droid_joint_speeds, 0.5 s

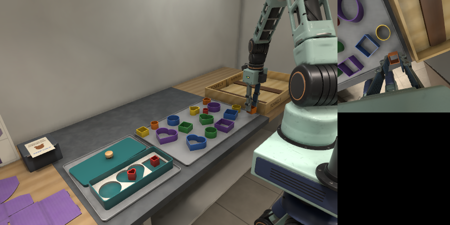R joints 45 32 1 113 -1 35 -32, 351 -311 62, 0 0 -100, -18 -98 0, 31. Torso joints 400. Base. Camera -110 632 535, 67 -60 -44, -68 -73 -6

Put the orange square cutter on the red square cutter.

[-0.36, -0.40, 0.05, 0.32, -0.01, 0.09, 0.37, 0.85, 0.000, 0.000, 0.000, 0.000]
